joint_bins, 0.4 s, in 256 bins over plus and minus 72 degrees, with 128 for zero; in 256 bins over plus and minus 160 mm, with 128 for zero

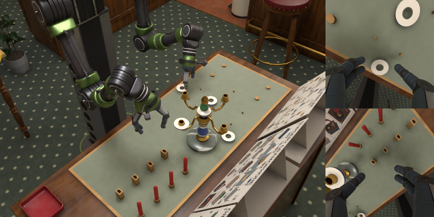R joints 6 24 117 34 -107 141, 581 -217 206, 11 -2 -99, -62 -78 -5, 65, tips 0 -42 145, 12 41 146, -12 41 146. L joints 3 -5 131 36 -103 131, 418 175 75, 0 1 -100, 47 -88 -1, 65, tips 0 42 146, 12 -41 147, -12 -40 146. Torso joints 626. Base. Camera 1182 -725 1112, -50 48 -72, 72 70 -4

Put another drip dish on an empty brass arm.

135 113 135 132 131 116 132 128 128 128 128 128 128 128 128 128 125 123 129 128 130 124 132 128 128 128 128 128 128 128 128 128 128 128 128 128
